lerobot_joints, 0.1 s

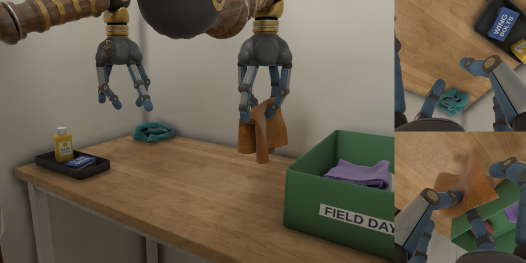R joints -2 8 -3 98 1 -105 98, 592 -199 191, 0 0 -100, -4 -100 0, 8, tips 0 -10 178, 73 0 179, 0 18 182, -91 0 179. L joints -54 -5 43 110 4 -106 -3, 500 180 188, 0 -1 -100, -97 26 0, 47, tips 0 12 179, 129 0 171, 0 -55 179, -116 0 177. Torso joints 665. Base. Camera -181 -481 339, 83 50 -25, 52 -86 0
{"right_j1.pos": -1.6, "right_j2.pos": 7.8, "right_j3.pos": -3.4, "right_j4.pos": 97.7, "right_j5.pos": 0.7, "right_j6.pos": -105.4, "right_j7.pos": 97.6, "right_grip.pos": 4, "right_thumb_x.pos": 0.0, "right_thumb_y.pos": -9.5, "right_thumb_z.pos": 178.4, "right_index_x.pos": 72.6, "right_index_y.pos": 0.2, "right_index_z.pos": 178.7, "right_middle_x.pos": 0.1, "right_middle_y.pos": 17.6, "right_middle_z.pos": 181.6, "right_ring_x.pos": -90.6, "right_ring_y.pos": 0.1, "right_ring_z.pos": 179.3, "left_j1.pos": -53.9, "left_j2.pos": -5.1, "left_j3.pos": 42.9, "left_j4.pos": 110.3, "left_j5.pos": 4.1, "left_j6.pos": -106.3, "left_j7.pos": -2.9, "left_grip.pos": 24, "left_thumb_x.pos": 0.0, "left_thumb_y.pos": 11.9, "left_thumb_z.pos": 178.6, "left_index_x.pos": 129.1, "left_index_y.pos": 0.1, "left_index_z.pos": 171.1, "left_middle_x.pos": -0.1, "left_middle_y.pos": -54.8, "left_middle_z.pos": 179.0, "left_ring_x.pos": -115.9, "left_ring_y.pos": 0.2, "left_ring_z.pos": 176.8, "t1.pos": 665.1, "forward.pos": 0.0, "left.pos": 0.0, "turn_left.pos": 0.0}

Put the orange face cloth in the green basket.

{"right_j1.pos": -0.5, "right_j2.pos": 9.7, "right_j3.pos": -2.7, "right_j4.pos": 95.3, "right_j5.pos": 0.2, "right_j6.pos": -104.8, "right_j7.pos": 95.9, "right_grip.pos": 0, "right_thumb_x.pos": 0.0, "right_thumb_y.pos": -5.5, "right_thumb_z.pos": 176.2, "right_index_x.pos": 73.0, "right_index_y.pos": 0.2, "right_index_z.pos": 178.8, "right_middle_x.pos": -0.4, "right_middle_y.pos": 9.2, "right_middle_z.pos": 177.7, "right_ring_x.pos": -91.0, "right_ring_y.pos": 0.1, "right_ring_z.pos": 179.4, "left_j1.pos": -53.9, "left_j2.pos": -5.1, "left_j3.pos": 42.9, "left_j4.pos": 110.3, "left_j5.pos": 4.1, "left_j6.pos": -106.3, "left_j7.pos": -2.9, "left_grip.pos": 24, "left_thumb_x.pos": 0.0, "left_thumb_y.pos": 12.0, "left_thumb_z.pos": 178.6, "left_index_x.pos": 129.2, "left_index_y.pos": 0.2, "left_index_z.pos": 170.6, "left_middle_x.pos": -0.2, "left_middle_y.pos": -55.1, "left_middle_z.pos": 178.9, "left_ring_x.pos": -115.5, "left_ring_y.pos": 0.2, "left_ring_z.pos": 176.9, "t1.pos": 665.1, "forward.pos": 0.0, "left.pos": 0.2, "turn_left.pos": 0.0}
